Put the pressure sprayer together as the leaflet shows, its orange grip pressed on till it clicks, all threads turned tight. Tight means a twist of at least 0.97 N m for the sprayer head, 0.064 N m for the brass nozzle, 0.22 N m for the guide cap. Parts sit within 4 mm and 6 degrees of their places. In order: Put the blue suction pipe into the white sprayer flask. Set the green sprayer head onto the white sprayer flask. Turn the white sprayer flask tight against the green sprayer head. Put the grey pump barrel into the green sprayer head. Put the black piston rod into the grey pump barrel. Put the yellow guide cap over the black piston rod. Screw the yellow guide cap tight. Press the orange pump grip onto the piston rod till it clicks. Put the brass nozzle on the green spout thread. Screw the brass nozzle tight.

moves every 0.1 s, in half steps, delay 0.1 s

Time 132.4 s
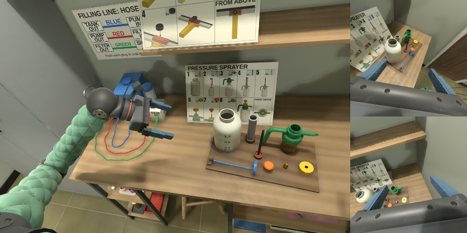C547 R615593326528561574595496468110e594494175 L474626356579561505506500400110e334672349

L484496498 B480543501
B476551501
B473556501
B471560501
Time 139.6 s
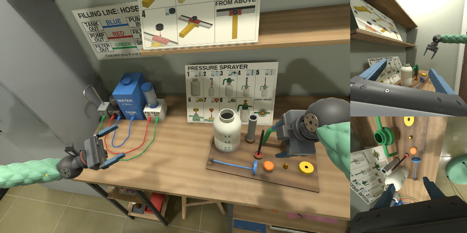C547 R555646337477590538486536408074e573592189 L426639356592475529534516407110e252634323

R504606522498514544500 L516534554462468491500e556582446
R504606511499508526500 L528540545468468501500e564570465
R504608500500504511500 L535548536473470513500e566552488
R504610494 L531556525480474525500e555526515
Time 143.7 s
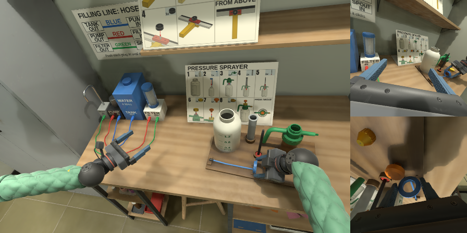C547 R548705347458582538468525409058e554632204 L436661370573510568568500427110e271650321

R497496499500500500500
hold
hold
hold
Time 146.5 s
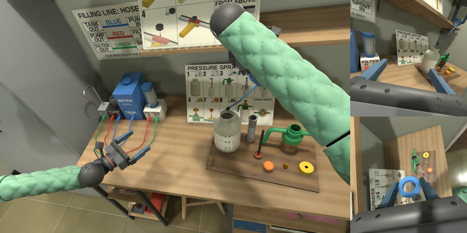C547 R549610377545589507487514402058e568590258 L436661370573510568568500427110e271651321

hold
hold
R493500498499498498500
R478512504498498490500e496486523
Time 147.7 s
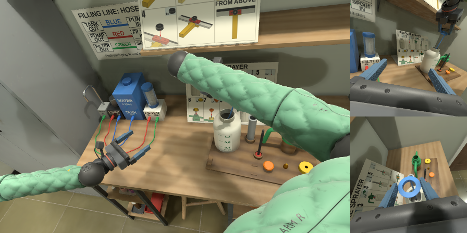C547 R530633385575566499494505400058e561580280 L436661371573510568568500427110e271651321

R478574504493500481500e457478572
R490568502494500483500e461500556
R497560499495500487500e469522536
R501552497e476530522
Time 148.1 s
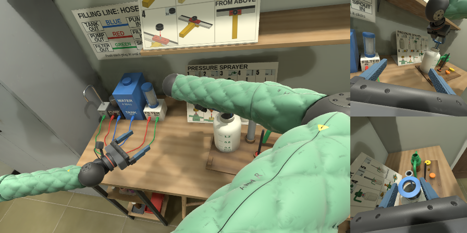C547 R526648386584555496495500400058e554574293 L436661371573510568568500427110e271651321

R505540496
R502528495
R500520496
R497510499
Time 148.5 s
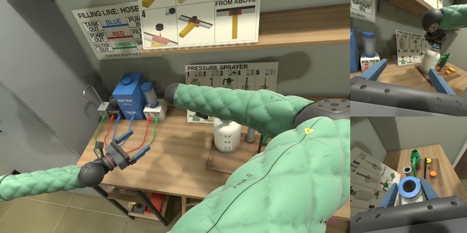C547 R527657386584553495495500400058e551579295 L436661370573510568568500427110e271651321

hold
hold
hold
R499502498501500502514
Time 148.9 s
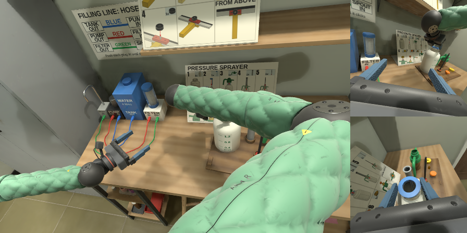C547 R527657386585553495495500400058e551579295 L436661370573510568568500427110e271651321

hold
hold
hold
R503482497503500501523 L515496494502496499500
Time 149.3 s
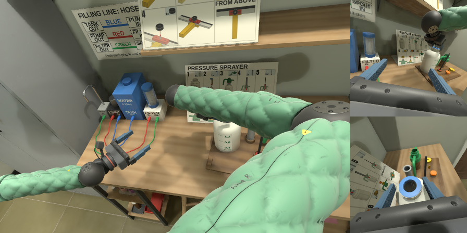C547 R527658386584553495495500400072e551580295 L436661371573510568568500427110e271651321

R512460493502500506500 L544498492502492499500
R537460486505502518500 L579500487502488499500
R571484477510506532500 L606500487504482499500
R599508468513510544500e557494409 L624500482506478498500
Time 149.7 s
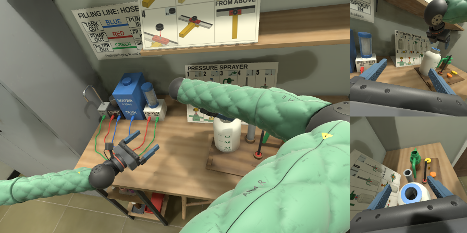C547 R532652385580560496493502400095e555577290 L447662370568509573573500431110e281657320

R615518464513510551500e557494399 L628500483504478499500
R619520465514512554500 L628500483504478499500
R619522465513514557500 L627500484503478497500
R616518466511514558500 L624502482505478496500
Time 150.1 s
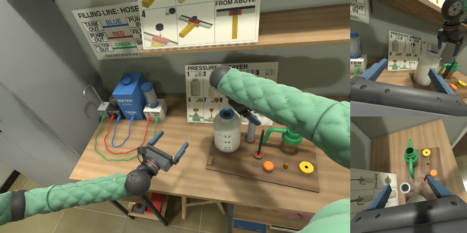C547 R556657378552585497483507402095e568575268 L475662367556505583583501444110e314670315

R610514468511514556500 L621502486505478496500e669512467
R606518468510514554500 L622500483504478499500e672500468
R592526471508514548500 L618500485504478499500e666488468
R569534478504510537500 L606500485503482497500
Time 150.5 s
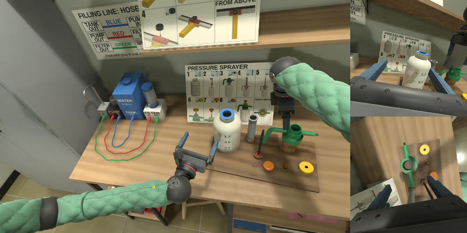C547 R580662372514599500471504404095e575576250 L501663364542502591591501458110e348674307

R534540489502506521500 L579498489501486497500
R509532496 L547498493502490499500
R497514499 L518496497
R495500498
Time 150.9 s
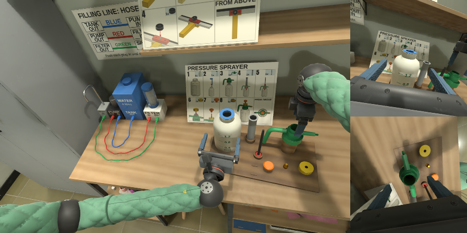C547 R588670370500600500467500406095e575579248 L517664362533499594594501467110e371671302

R495496498500500500500
R499496496
hold
hold
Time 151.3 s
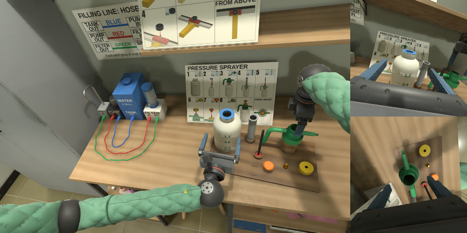C547 R587670370500600500467500406095e575580247 L517663362533499594594501467110e372671302

hold
hold
hold
hold
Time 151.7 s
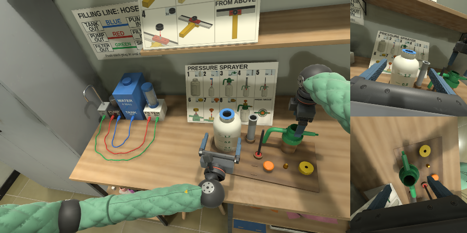C547 R588670370500600500467500406095e575580247 L517663362533499594594501467110e372670302

R496494500
L496496500
R496496500
L497496499
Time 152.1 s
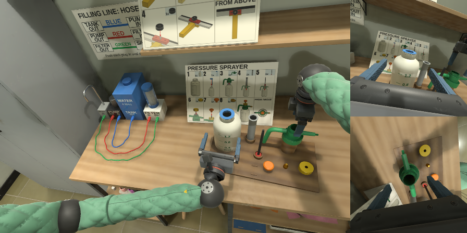C547 R587670370500600500467500406095e575580248 L517663363533499594594501467110e372671302

hold
R497500499 L499496503
R497524497e490514519 L507496529497500499500
R496550495e487522522 L519496559
R497568497 L526496580
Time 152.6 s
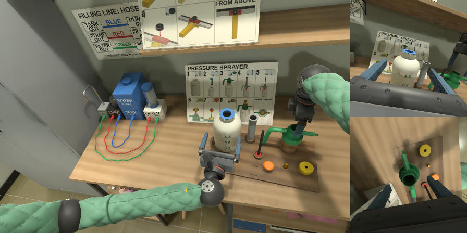C547 R587672370500600500467500406095e574580248 L517663365533500594594501467110e373670303

R499570498 L528502584
R499558498502500499500 L525502576
R499540496 L521506560
R495516498 L511512541
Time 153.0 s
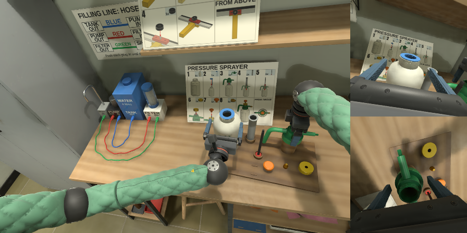C547 R588686370500600500467500406095e572586251 L524664382533500594594500467110e380664310

R496500495 L505514524
R497494497 L499510509
hold
hold
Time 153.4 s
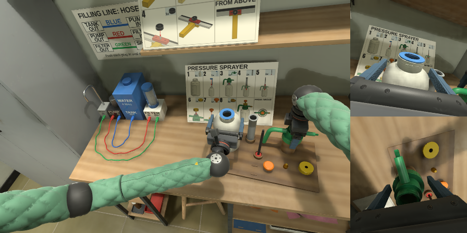C547 R587689369500600501467501406095e572587250 L526667388533500594594500467110e383662312

hold
R497496499500500500469 L499496498500500500480
hold
L497496499
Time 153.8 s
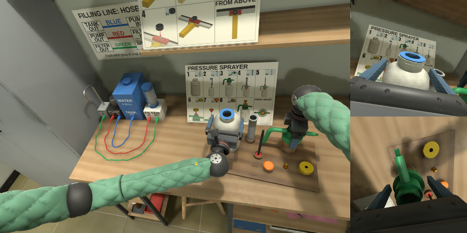C547 R587689370500600501467501406095e572587251 L526668388533500594594500467110e383662312

hold
hold
hold
hold
R497496499500500500490
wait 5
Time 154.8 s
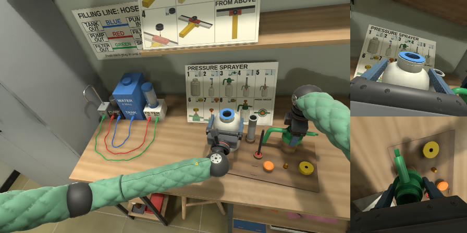C547 R587689369500600500467500406072e572587251 L526667388533500594594500467107e383662312

hold
R499496498 L499496498
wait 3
R497476499
R497452499
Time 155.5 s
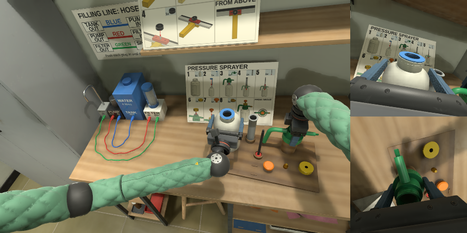C547 R588689369500600500467500406072e572587251 L526667388533500594594500467107e383661312

R497432499
R495420498500498500500e505474509
R495398498500496500500e508464505
R492380501500494500500e508462499
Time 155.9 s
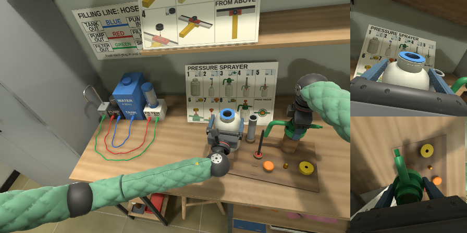C547 R588675369501600501468501405072e574582248 L526667388533500594594500467107e383661312

R478370504500494500500e507464502
R460374507498494501500e504466511
R431388516498492501500
R409410524498492501500
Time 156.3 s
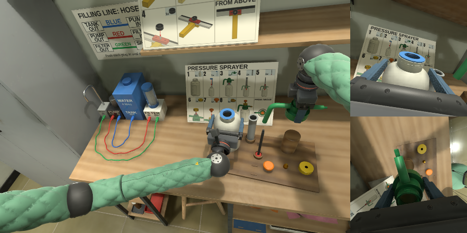C547 R582650371501600501472501404072e577573245 L526667388533500594594500467107e383661312

R387440530500492500500
R375462533500494500500e485504555
R371484532498494501500e481508561
R369492533499494503500e477510569
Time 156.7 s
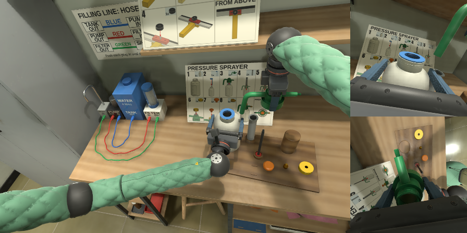C547 R559639377501600501477501403072e576570250 L526667388533500594594500467107e383662312

R368498536501494502500
R377502532500494500500
R396526525500494500500
R425548518500494500500
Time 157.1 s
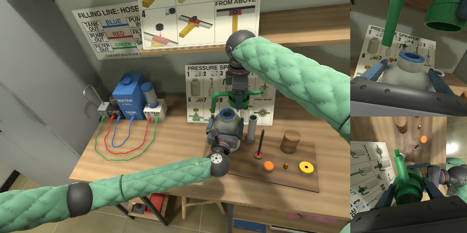C547 R533640384501600500481500402072e571572262 L526667388533500594594500467107e383661312

R458562508
R482558503
R497534499
R497512497501498502500
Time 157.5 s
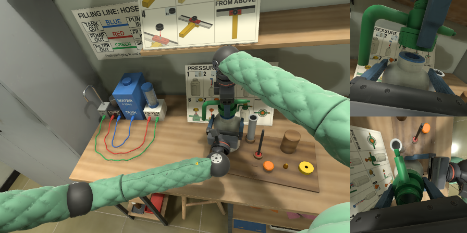C547 R526653386500600500483500401072e568578267 L526667388533500594594500467107e383661312

hold
hold
hold
R496502500e494502513
R496508500500502500500
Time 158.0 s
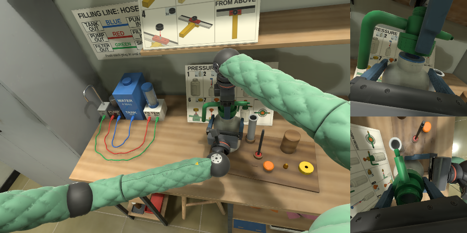C547 R526654386500600500484500401072e568579267 L526667388533500594594500467107e383661312

R497512499
R497512497
R497512497
R497510499
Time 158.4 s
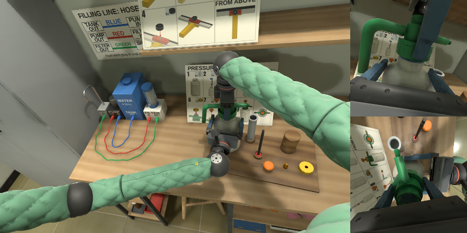C547 R526657386500600500483500401072e567580268 L526667388533500594594500467107e383662312

hold
hold
hold
R497500499
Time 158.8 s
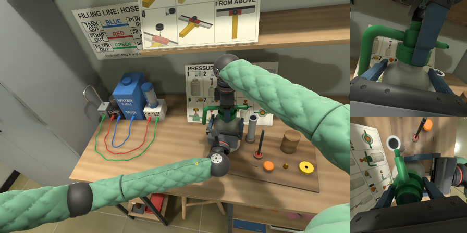C547 R526659386500600500483500401072e567581268 L526667388533500594594500467107e383662312

R497504499
R497506497
R495504498500506500500
R496502500500540500500
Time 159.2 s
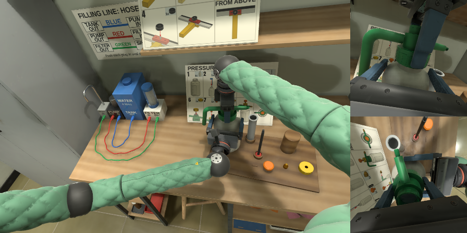C547 R526660386500600500483500401072e567581268 L526667388533500594594500467107e383662312

R497500499500580500500
R497498499501600502500e492516507
R497498499500604500500
R497498499500604500500
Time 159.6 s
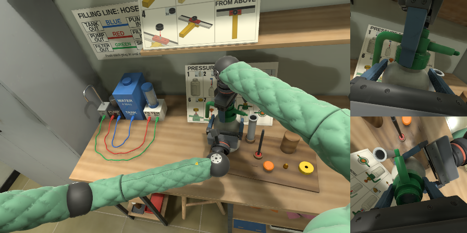C547 R526660386500600501434500425072e567583268 L526667388533500594594500467107e383661312

R496496500500604500500
R497496499501604502500e492518507
R497496499501604502500
R497496499500604500500
